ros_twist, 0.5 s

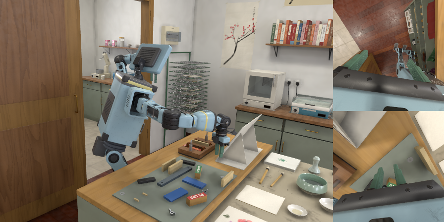R 427 -593 111, -1 1 -100, 10 -99 -1, 29. L 305 373 402, 0 0 -100, 0 -100 0, 110. Base. Camera -364 -1817 742, 33 91 -26, 94 -33 4

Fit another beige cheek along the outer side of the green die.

right_twist: {linear: {x: -0.035, y: -0.236, z: -0.055}, angular: {x: 0.00, y: 0.00, z: 0.79}}
right_gripper: {position: 0.029}
left_twist: {linear: {x: 0.000, y: 0.000, z: 0.000}, angular: {x: 0.00, y: 0.00, z: 0.00}}
left_gripper: {position: 0.110}
cmd_vel: {linear: {x: 0.000, y: 0.000}, angular: {z: 0.000}}
